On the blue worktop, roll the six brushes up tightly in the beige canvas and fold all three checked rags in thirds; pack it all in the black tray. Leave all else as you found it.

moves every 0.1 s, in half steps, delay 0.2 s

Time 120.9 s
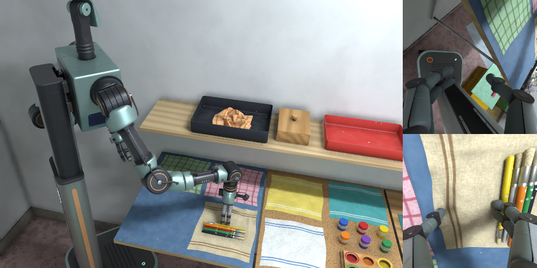C534 R533793526500600497477497403089t500445645i512551647m488552647e459721501 L410783610539583460542445428059t500539646i512462646m488462646e324710593

R499474503503500501500t500499500m500502500
R497468499506500499500t500497500i500504500m500504500
R495460491506492499500m500503500
R494458485502486499500
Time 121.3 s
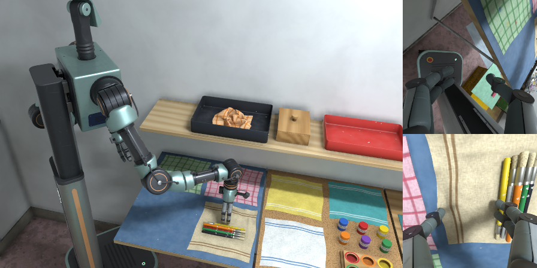C534 R533788526500600499477499403092t500445645i512554647m488554647e459720498 L410783610539583460542445428059t500539646i512462646m488462646e324710593

R496472489500490500500
hold
hold
hold
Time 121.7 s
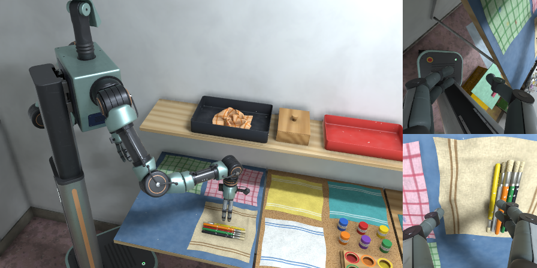C534 R532782524500600500483500401096t500443645i512556647m488556647e459718493 L410783610539583460542445428059t500539646i512462646m488462646e324711593

hold
R495496491500492500500t500497500i500504500m500504500 L494502501501502502500
R494494482500484500500t500492501i500512500m500512500 L488504500502502503500
R492494474500478500500t500486501i500513501m500513501 L485506502503502505500
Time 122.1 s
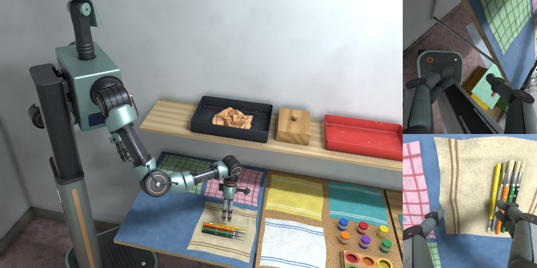C534 R532782523500600500486500401097t500442645i512556647m488556647e459718493 L410784610538583460542446427059t500539646i512462646m488462646e324711593

R489494469500472500500i500510500m500510500 L483506503503504505500
R489492465500468500500i500508499m500508499 L483508503504504507500
R490492467500466500500t500494499 L480508502504504507500
R492496470500466500500t500496499 L480508502504504507500
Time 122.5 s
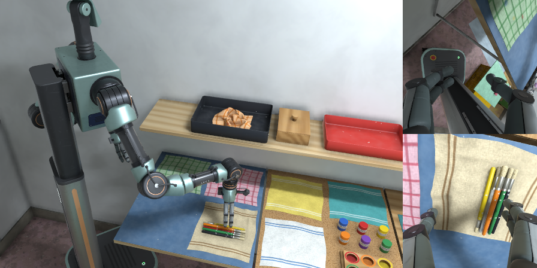C534 R531781517500600500506500400124t500429646i512570647m488570647e458715486 L407785610534586461542449425059t500539646i512462646m488462646e324710593

R491500473500464500500m500502500 L480508505505506509500
R492500474500464500500i500501500 L479508508506506510500
R492500474500464500500 L478508510506506510500
R492500474499466498500 L478508510506504510500
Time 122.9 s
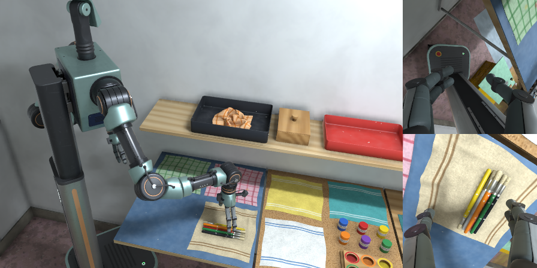C534 R529781511499600500532501405126t500425645i512574646m488574646e457711480 L402787611527589463543455422059t500539646i512462646m488462646e324710592

R491500477500466500500 L477508511506504510500
R493498476500466500500 L476508510506506510500
R492500474500464500500 L476506510506506510500
R493500476500464500500 L478506510506504510500
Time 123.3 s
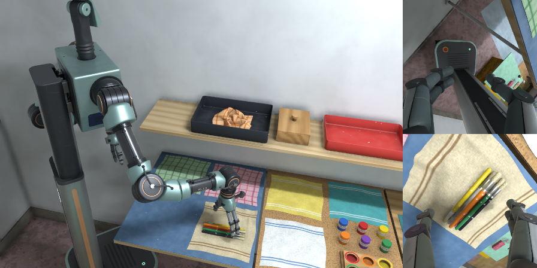C534 R528781505500600500556500417126t500425645i512574646m488574647e456708475 L397789613518592466543462418059t500539646i512462646m488462646e323710593

R491500477500466500500 L478504510506504510500
R492500474500466500500 L481504511505504509500
R492500474500464500500 L483504510504504507500
R492500474501466497500 L482504508504504507500
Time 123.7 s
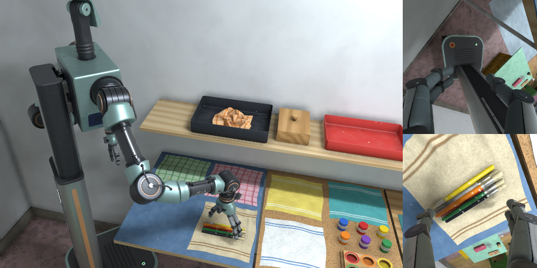C534 R526782499499600500576501435126t500425645i512574646m488574647e455704471 L393791615510595470543469415059t500539646i512462646m488462646e323710593

R491500477501466497500 L483502507504504507500
R492502474500466500500 L486502508504502507500
R492504474500470500500 L486502508504502507500
R493508476500474500500 L488502507503502505500
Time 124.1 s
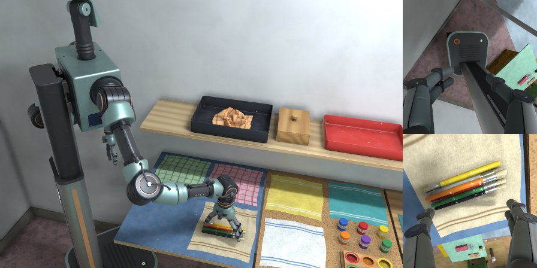C534 R525783494500600500590500457126t500425645i512574646m488574647e454700466 L390791617505596473542473413059t500539646i512462646m488462646e324710593

R492512479500476500500 L490500506502502503500
R494510482500482500500 L490500506502502503500
R495506487500488500500 L491500505502502503500
R496502493500492500500
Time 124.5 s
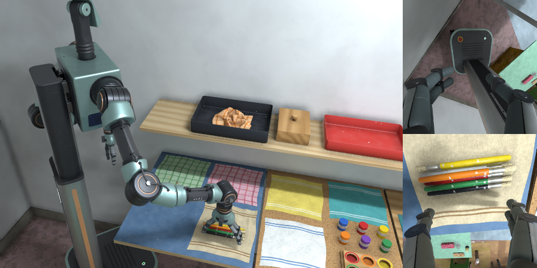C534 R524785489500600501596500473126t500425645i512574646m488574647e454698465 L387792618501597475542477412059t500539646i512462646m488462646e323710593

L498500501
hold
hold
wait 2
R499498503
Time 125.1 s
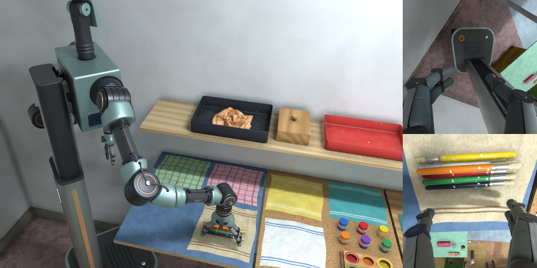C534 R524786488500600501597500477126t500425645i512574646m488574647e454698464 L387792619500597475541477412059t500539646i512462646m488462646e323710593

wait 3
R498498504
R496498505 B501499499
R495498507 B501497499
R494498510 B502495498
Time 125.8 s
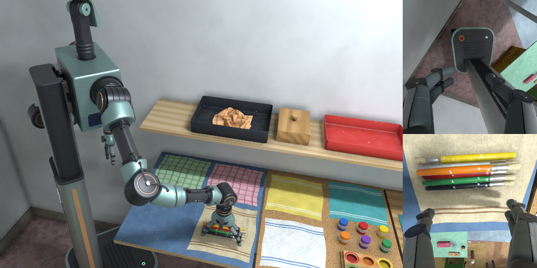C534 R524786488500600501597500477126t500425645i512574646m488574647e454698464 L387792618500597475541477412059t500539646i512462646m488462646e324710593

R493498511 B503494498
R489498513498498501500 B504493497
R489498518 B504492496
R488498523500498500500 B504491496
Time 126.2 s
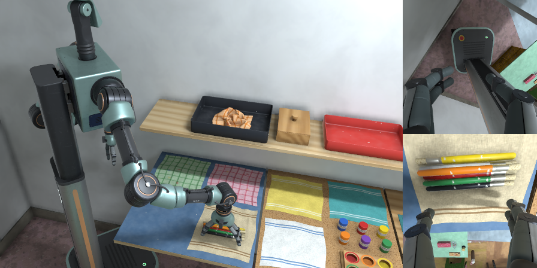C534 R524786488500600501597500476126t500425645i512574646m488574647e454699462 L389792617500597475541477412059t500539646i512462646m488462646e326710591

R484498523 B505490496
R482498524500498500500 B506489495
R481500527500498500500 B506488494
R482500529500498500500 B506487494
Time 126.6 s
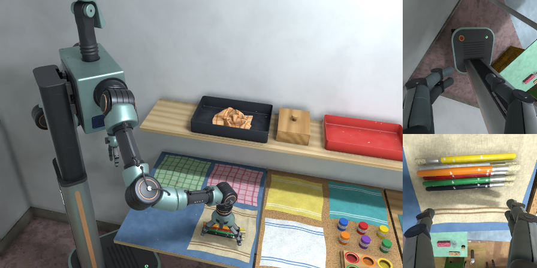C534 R524786488500600500597500476126t500425645i512574646m488574647e455700459 L393792614499597475540477411059t500539646i512462646m488462646e330710589

R480498530500498500500 B507486494
R480498533500496500500 B507486494
R481498532 B507486494
R480498533500498500500 B507485494
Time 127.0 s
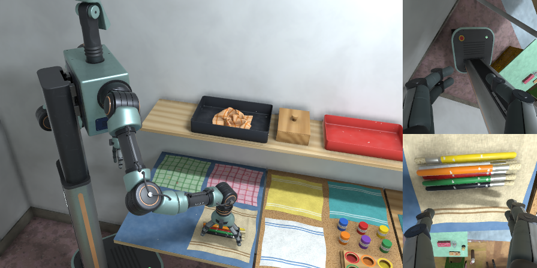C534 R524786488500600500597500476126t500425645i512574646m488574647e456703455 L400792611499597475538477410059t500539646i512462646m488462646e336710587

R476498535500498500500 B507485493
R479498531500498500500 B507486493
R479498531500498500500 B507486493
R478498534500496500500 B508485494
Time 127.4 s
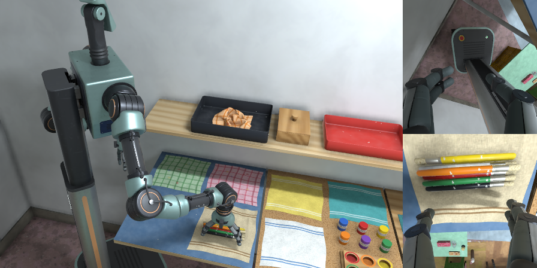C534 R524786488500600500597500476126t500425645i512574646m488574647e457706452 L406792606498597475536477410059t500539646i512462646m488462646e342710583

R480498533 B507486494
R480498530500498500500 B507486494
R481498527500498500500 B506487494
R483498526500498500500 B506488495
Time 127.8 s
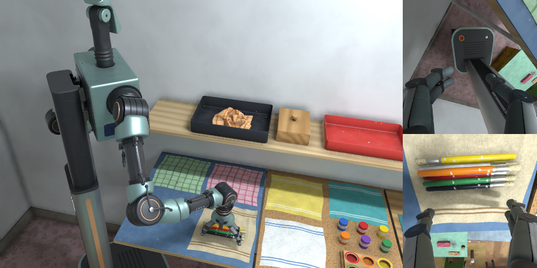C534 R524786488500600500597500476126t500425645i512574646m488574647e457710449 L413792602498597475535477409059t500539646i512462646m488462646e348710580

R485498525500498500500 B505489495
R486496524500498500500 B505490495
R487498521500498500500 B505491496
R488498519 B504492497
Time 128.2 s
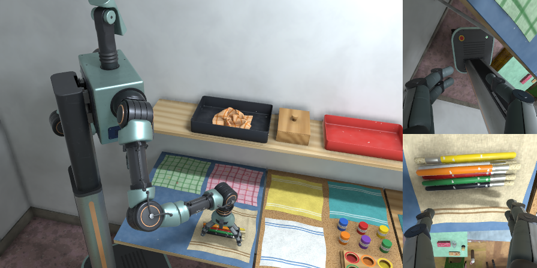C534 R524786488500600500597500476126t500425645i512574646m488574647e457713448 L418792598498597475533477408059t500539646i512462646m488462646e353710577

R490498515 B503493497
R491498512500498500500 B503495498
R492498509 B502496498
R495498507
